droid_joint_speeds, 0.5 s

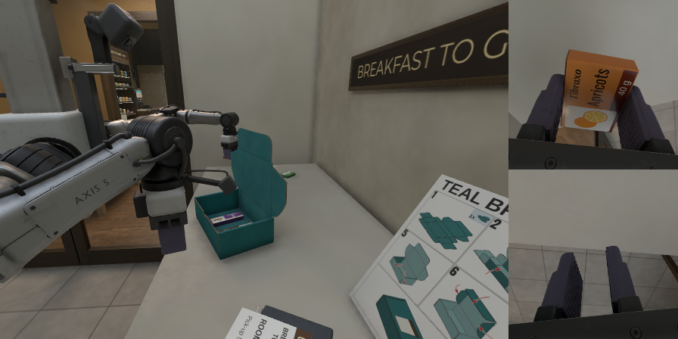R joints 136 96 -116 132 101 -108 39, 302 -439 173, 0 0 -100, 0 -100 0, 26. L joints 102 46 -102 88 98 -87 -7, 585 298 125, 0 1 -100, -74 -67 -1, 51. Torso joints 200. Base. Camera 322 -816 408, 31 90 -30, 94 -33 -2

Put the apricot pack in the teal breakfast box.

[0.00, 0.00, 0.00, 0.00, 0.01, 0.00, 0.00, 0.72, 0.08, -0.08, 0.01, 0.66, 0.03, 0.06, 1.13, 0.56, -0.003, 0.000, 0.000, 0.000]
